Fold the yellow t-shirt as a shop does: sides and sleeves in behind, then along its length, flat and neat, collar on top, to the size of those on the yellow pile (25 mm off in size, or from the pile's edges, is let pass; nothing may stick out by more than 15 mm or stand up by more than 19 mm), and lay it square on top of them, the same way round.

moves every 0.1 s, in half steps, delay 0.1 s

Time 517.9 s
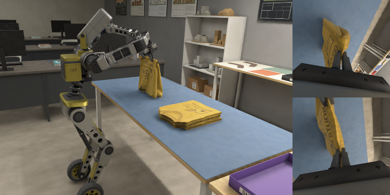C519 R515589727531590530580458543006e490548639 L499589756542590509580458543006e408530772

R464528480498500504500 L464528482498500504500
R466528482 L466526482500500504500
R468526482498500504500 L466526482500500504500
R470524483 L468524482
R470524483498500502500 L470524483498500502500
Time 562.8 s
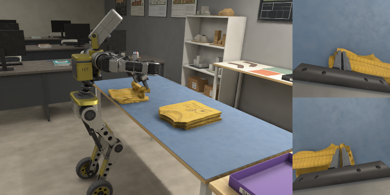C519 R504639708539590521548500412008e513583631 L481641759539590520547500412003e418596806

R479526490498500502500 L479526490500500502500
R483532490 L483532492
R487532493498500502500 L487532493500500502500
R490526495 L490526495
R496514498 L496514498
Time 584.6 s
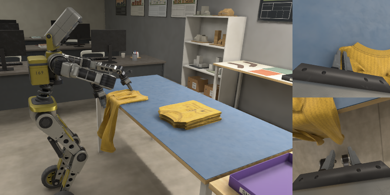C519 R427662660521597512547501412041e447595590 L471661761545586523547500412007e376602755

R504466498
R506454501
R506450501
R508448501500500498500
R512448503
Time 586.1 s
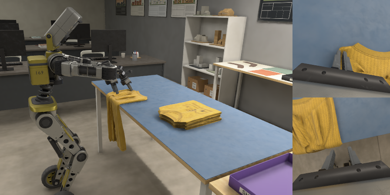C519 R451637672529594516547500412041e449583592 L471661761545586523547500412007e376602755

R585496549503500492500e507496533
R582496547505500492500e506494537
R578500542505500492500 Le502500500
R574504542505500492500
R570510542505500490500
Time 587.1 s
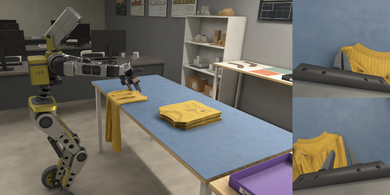C519 R491641694541588522547500412041e450584612 L471661761544587523547500412003e376602755

R544526525
R538530520
R530532519
R527532515
R523530512
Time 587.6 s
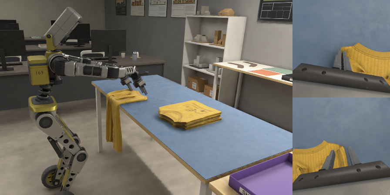C519 R502648700544587523547500412041e449589622 L471661761544587524547500412003e376602755

R519526510
R509516507
hold
hold
hold
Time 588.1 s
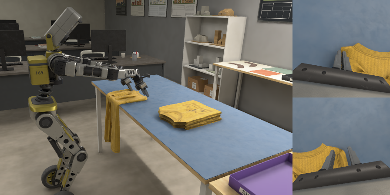C519 R505652702544587523547500412041e447592627 L471661761544587523547500412003e376602755

hold
hold
hold
hold
hold
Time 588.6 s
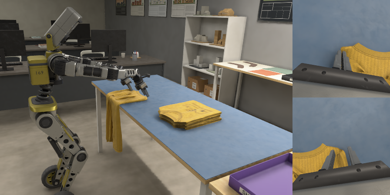C519 R505652702544587523547500412041e447592627 L471661761544587523547500412003e376602755

hold
hold
hold
hold
hold
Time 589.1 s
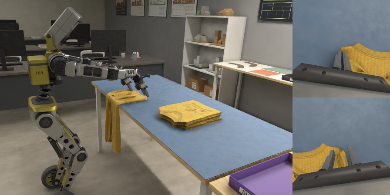C519 R505652702544587523547500412041e447592627 L471661761544587523547500412003e376602755

hold
R494508499
R488514499
R486520499
R486522499
R488526501
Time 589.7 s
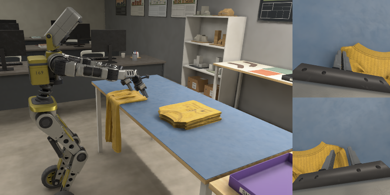C519 R503655702544587523547500412041e447593626 L471661761544587523547500412003e376602755

R492528501
R496524502
R500518500
R500512500
hold
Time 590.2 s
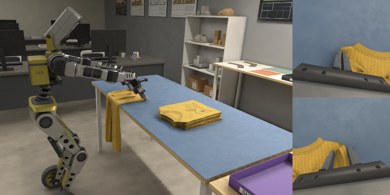C519 R501661702544587524547500412041e446596626 L471661761544587523547500412003e376602755

hold
R500506500500500500494
hold
hold
hold
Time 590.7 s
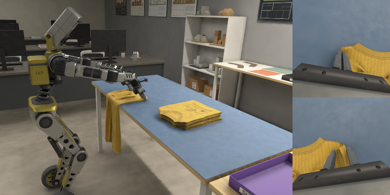C519 R501661702544586524547501412035e447596626 L471661761544587523547500412003e376602755

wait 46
R500506498498500502490
R500506498498500502490
R502506498498500500503
hold
hold
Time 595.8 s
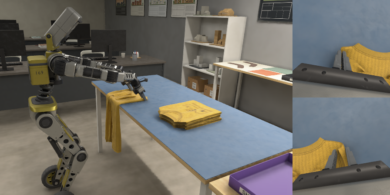C519 R501661702544586524547500412028e446596626 L471661761544587523547500412003e376602754

R500506498500500500492
hold
hold
R502506498
R502506498498500502494
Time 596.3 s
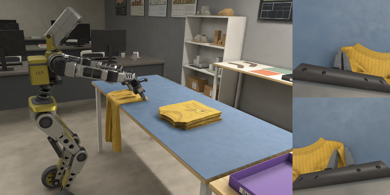C519 R501661702544586525547501412020e447596625 L471661761544587523547500412003e376602755

hold
hold
hold
R502506498498500500493
R502506498498500500493
hold
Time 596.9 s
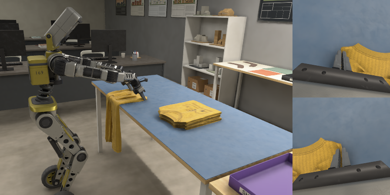C519 R501661702544587524548500412007e446596626 L471661761544587523547500412003e376602754

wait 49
R504502498500502500500 L500502500500500500500
R506498501 L502498500
R508494503502500498500 L504494502502500498500
R506490505502500496500 L506488501502500496500
R506488503 L506488501
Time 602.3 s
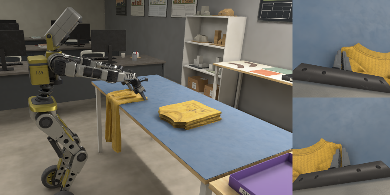C519 R502660703545586525547501412006e446596626 L472660761545586524547500412003e376601755

R506490503500500496500 L504490500500500496500
R504494502 L502494500
hold
hold
hold
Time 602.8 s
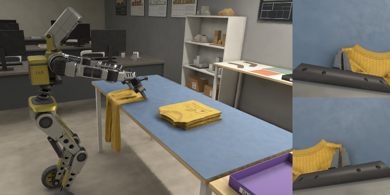C519 R502658703547585525547500412006e447595626 L473658761547585525547500412003e376601755

hold
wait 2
B505500500
B516500500
B528500500
B539500500
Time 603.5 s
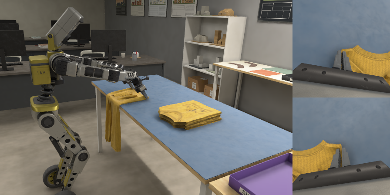C519 R506657705547585525547500412006e449595627 L476657763547585525547500412003e378601757

R502502502500500500495 B549500500
L502502500 B556500500
B561500500
B564500499
B564500499
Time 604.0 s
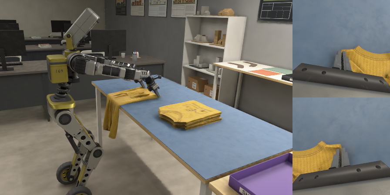C519 R532658719547585525547500412005e473595640 L502658777547585525547500412003e402601769

B562500500
B557500500
B550500500
B542500500
B532500500
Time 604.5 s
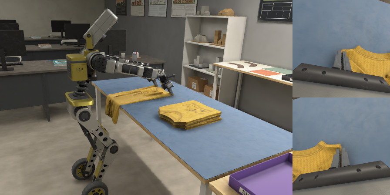C519 R560658734547585525547500412005e502595655 L530658792547585524547500412003e431601785

B520500500
B508500500
hold
hold
hold
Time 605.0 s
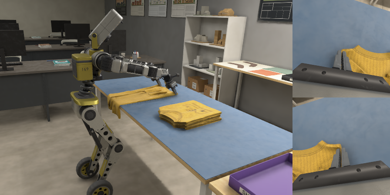C519 R566658737547585525547500412005e510595660 L537658795547585524547500412003e440601789

hold
hold
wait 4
R506500503500500498500 L506500503500500498500
R513500505502500496500 L513500505502500496500
R519500508503500494500 L519500506505500494500
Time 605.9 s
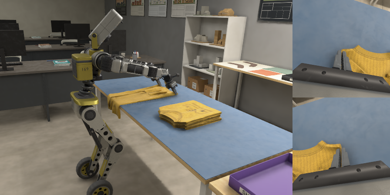C519 R567658737547584525547500412005e510595660 L537658795547585525547499412003e440601789

R523500509503500494500 L523498509505500494500
R527500511505500492500 L527498511505500492500
R531500511505500492500 L531500511505498492500
R533500514505500490500 L531502513505498492500
R533500514505500490500 L531500511505500490500
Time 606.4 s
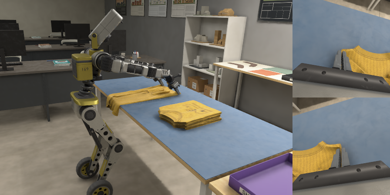C519 R573658740552581528547500412005e509596664 L544658798552581528547500412003e444601784

R531502513505500490500 L531500513505500490500
R531504511505500492500 L529504511505500492500
R527506511503500492500 L527506511503500492500
R523506510503500492500 L525508509503500492500
R519506510503500494500 L519508508503500494500
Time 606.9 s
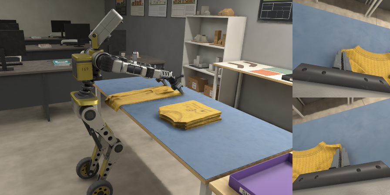C519 R582659743558576531547500412005e505599673 L552659801558576531547500412003e450601775

R518506504502500496529 L513506507502500496531
R513504495 L503502512
R510500485500500498525 L494498515502500500529
R505488487500500500500 L493488511
R499478492 L492478503500500502500
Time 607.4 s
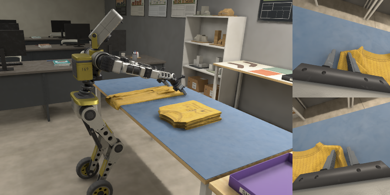C519 R586660743560573532547500412035e502600677 L554659804560573532547500412035e454601767

R492468495498500504500 L490468497498500504500
R491462491498500504503 L488464497498500504503
R487460491497500506500 L487460495495500506500
R487462493495500510500 L485460492495500510500
R485462494493500513500 L485460490493500513500
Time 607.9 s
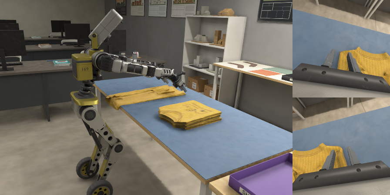C519 R584651740558575531547500412038e508595668 L551651804557576531547500412038e449598779

R480460496492500517500 L483462490492500515500
R478462496490500517500 L481462490490500517500
R478464498490500517500 L481464490490500517500
R478468500492500517500 L483468490490500517500
R480472502492500517500 L483474490492500517500
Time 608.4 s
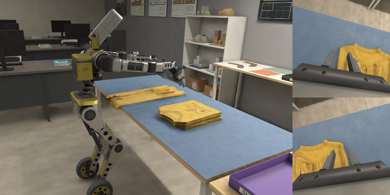C519 R579641739546585525547500412038e508588669 L546640801546585525547500412038e449591781

R482476502492500515500 L485476490492500515500
R481482504493500511500 L487480493493500511500
R486486502493500509500 L489486493495500510500
R488490503495500508500 L490490495497500508500
L494494497497500506500
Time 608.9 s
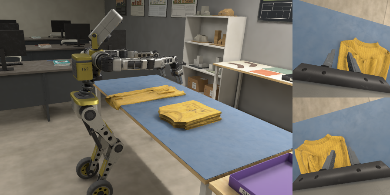C519 R574635740535592519547500412038e506583677 L542635798535592519547500412038e452586778

R498498500500500502500
hold
hold
hold
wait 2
R500500498
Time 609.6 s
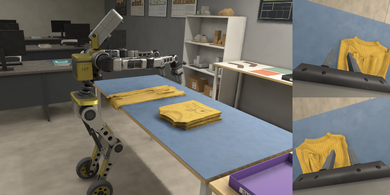C519 R573634740533593518547500412038e505582678 L542634798533593517547500412038e453585777

hold
hold
hold
R504502504500500496494 L504504498502500496494
R507504507503500494485 L510506497503500494485
